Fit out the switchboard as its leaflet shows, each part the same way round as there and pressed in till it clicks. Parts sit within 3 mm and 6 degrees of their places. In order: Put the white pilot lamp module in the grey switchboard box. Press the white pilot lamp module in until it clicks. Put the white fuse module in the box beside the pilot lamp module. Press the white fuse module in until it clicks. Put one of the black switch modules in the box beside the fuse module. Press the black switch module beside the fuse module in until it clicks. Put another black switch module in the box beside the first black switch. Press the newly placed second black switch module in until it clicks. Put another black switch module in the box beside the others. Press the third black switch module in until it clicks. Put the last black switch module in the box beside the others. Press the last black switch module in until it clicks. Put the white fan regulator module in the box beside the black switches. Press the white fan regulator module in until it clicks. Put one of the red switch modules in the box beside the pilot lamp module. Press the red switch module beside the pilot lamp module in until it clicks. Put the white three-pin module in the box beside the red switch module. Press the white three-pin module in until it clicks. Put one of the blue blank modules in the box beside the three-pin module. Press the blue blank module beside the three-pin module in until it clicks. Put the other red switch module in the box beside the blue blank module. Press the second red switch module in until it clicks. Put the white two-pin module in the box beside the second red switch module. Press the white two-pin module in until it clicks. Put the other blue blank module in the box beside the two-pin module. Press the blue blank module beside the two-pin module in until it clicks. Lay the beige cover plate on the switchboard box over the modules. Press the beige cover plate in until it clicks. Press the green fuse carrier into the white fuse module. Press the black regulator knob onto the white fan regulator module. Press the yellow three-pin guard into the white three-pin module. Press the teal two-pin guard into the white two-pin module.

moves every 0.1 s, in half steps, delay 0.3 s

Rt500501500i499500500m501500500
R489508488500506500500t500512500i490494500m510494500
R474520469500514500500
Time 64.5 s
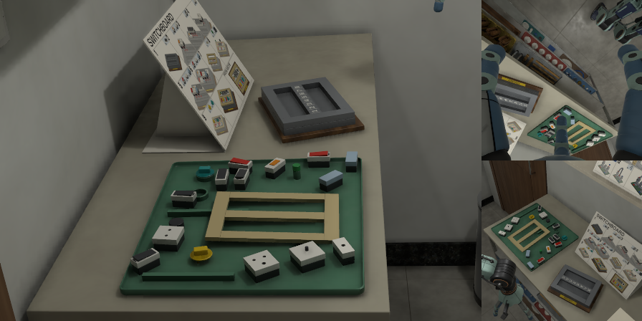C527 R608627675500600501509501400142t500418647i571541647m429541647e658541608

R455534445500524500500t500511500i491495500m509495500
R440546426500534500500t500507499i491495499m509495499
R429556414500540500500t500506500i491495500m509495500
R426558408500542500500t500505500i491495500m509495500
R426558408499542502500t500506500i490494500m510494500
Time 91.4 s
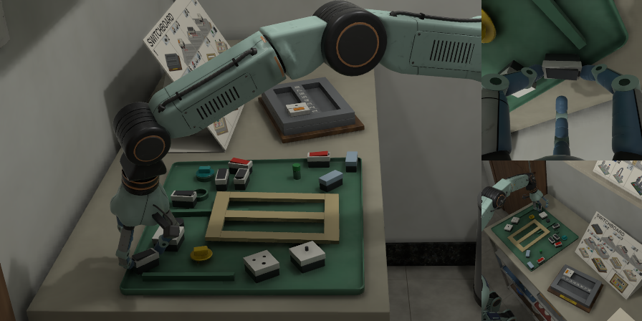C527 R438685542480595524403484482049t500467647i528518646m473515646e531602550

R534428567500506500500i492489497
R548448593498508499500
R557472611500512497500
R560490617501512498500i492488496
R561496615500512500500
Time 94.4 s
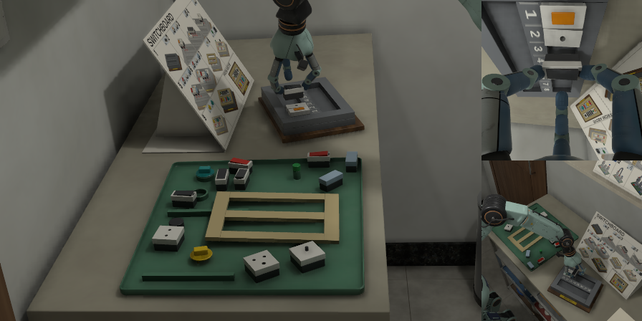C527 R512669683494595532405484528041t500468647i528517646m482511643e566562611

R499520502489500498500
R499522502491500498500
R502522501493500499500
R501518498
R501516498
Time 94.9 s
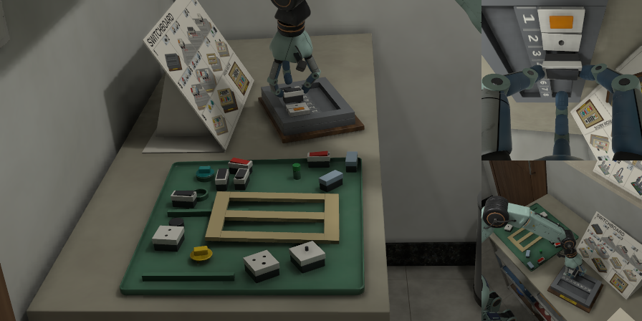C527 R512672683495596526406487530041t500468647i528517646m482511643e565564614

R500512500
R500510497504500501500
R500510497507500501500t500507498i494493498
R500506497t500503499i498497499
Rt500499500i501500500m499501500
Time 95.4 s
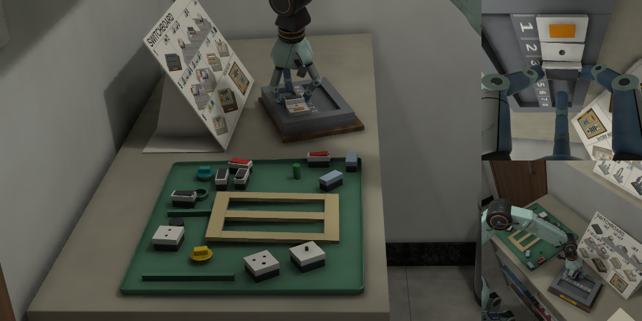C527 R512676683495597523405488530041t500467647i528517646m482511643e564567616

Rt500497500i504501500m497502500
Rt500495500i505502500m495503500
Rt500490500i510504500m486508502
Rt500491500i507503501m486508503
Rt500496500m488507503
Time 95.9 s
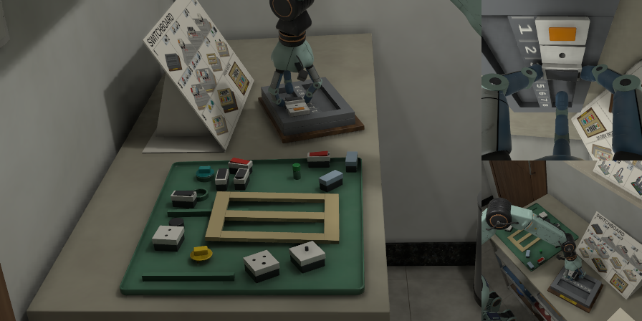C527 R512677683495596526405487530044t500466647i528518646m481511643e564567615

Ri501500500m493504501
Rm496502501
R500498500m499500500
R500484497496500502500t500504499i495497499m505497499
R500470497492500503500t500505500i496498500m504498500
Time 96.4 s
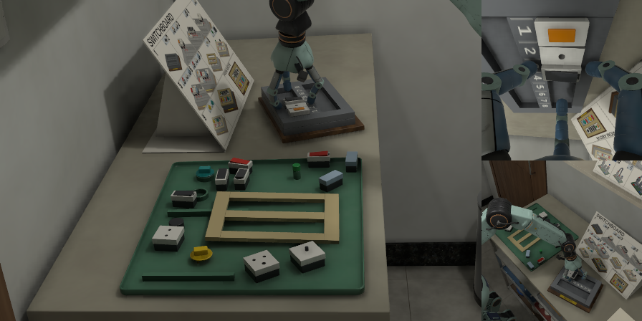C527 R512678682495596526406487530067t500457647i537521647m466520646e563567615

R501470496483500504500t500512500i490494500m510494500
R501478493479500506500t500511501i491494501m509495501
R500488494486498504500t500512500i490494500m510494500
Rt500512500i490494500m510494500
Rt500503499i497498499m503498499
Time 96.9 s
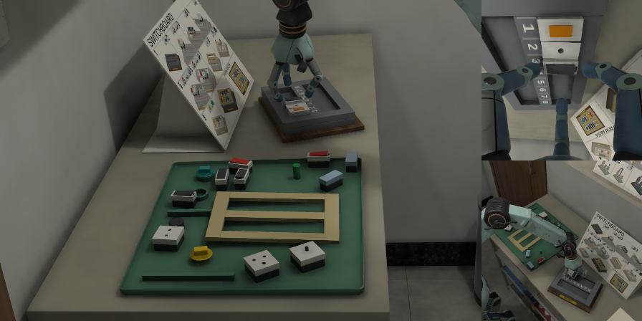C527 R512673681493598519406487531057t500463647i532519646m469518646e565565615

Rt500506498i493496497m507496497
Rt500501500i499500500m501499500
R502502501t500505499i495497499m505497499
R500508503t500505499i495497499m505497499
R499516504t500499500i501500500m499501500
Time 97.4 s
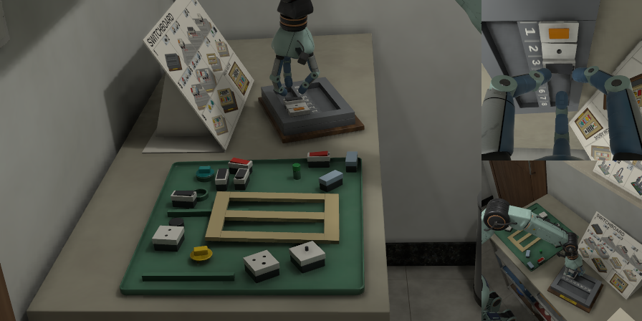C527 R512671680491599513406488531031t500476646i521512646m481511646e566565616

R499520504t500502500i498499500m502499500
R500520500t500497502i503502502m497502502
R501520498t500501500i499500500m501499500
R501528496t500499501i502501502m499500501
R500532497
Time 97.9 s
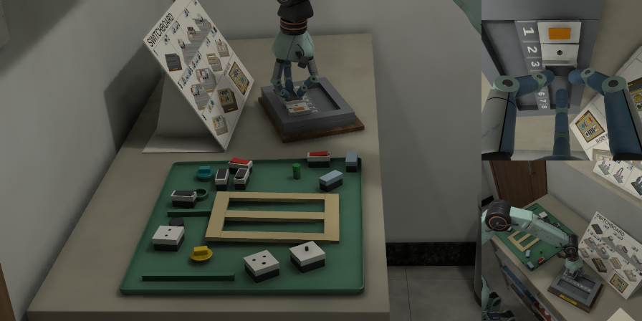C527 R512674681492599513406488531023t500480646i517510645m484509645e565567617

R498526499i502500502
hold
hold
R498514499
R500500497
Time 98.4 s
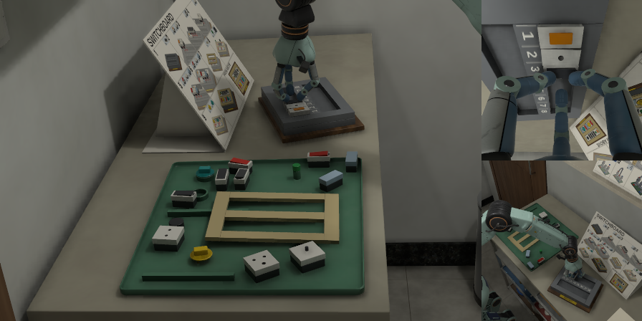C527 R512676681491599513406487531021t500483644i515511644m483509646e565567618

R500490494500502500500
R502484489503502500500t500498501i502499501m501500500
R504486480514502496500m500501500
R505496473525500493500i501500500
R501502477520500496500
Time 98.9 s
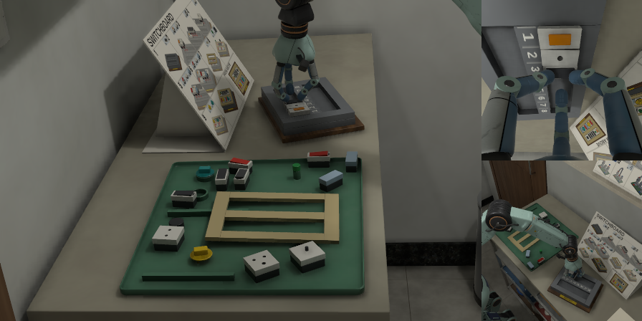C527 R512675680492599513406488531023t500480646i517510646m483509646e565566617

R502506486m499500500
R504510495
R501512498
R500518497
R500524497
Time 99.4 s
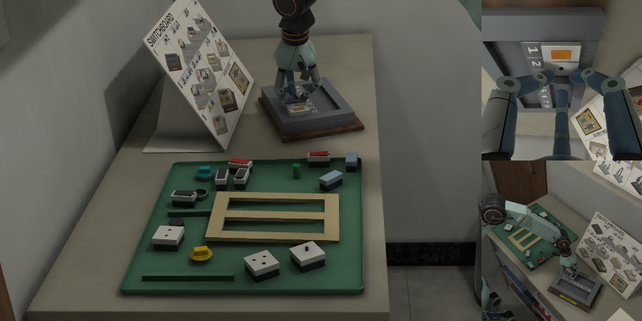C527 R513675675494596526406486530024t500480646i517510646m483510646e566562610

R501532498t500499501
R500538500t500498501m501499499
R499538502
R497538500
hold
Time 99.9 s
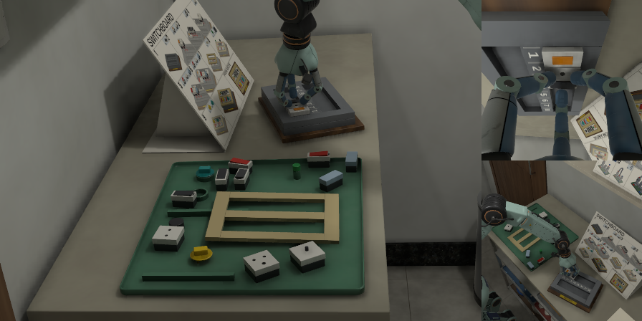C527 R514676675494596526406486530022t500484644i516512645m483510646e565562610

hold
R497518503t500497503i501496502m502499500
R497502503t500500502i497494500m506497498
R497490503t500503500i493492498m510495496
R499480504i493494497
R500476503t500500499i498499499m501499499
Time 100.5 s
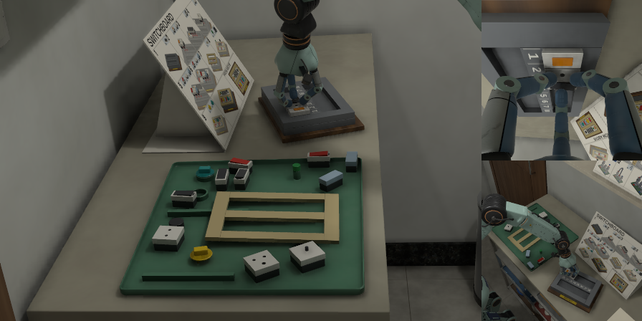C527 R513676674494597525406487530019t500484644i515511645m484509646e565563611

R500480500t500492502i508505502m491505503
Rt500487503i514508504m485508504
Rt500489503m487508504
R500500500
hold
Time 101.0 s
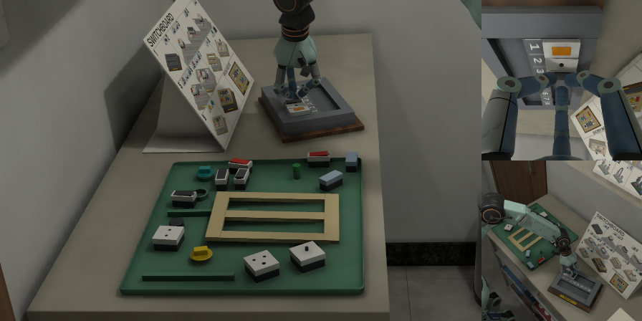C527 R513672675494596526406486530016t500482645i513508644m488507644e566561609

R498498499t500499500
R489484485498496499500m499500500
R477470466497492497500t500495500i505503500m495502500
R455476433493488496500t500486500i513507500m487507500
R435486408491484495500i512507500
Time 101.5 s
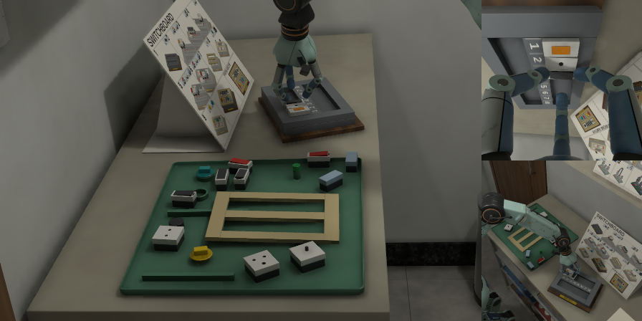C527 R513671675495597525406487530037t500473647i523513646m477513647e567560609

R427494396490480494500
R427498393488478495500
R425500391487478497500
R424502390487480497500
R427502393487480497500
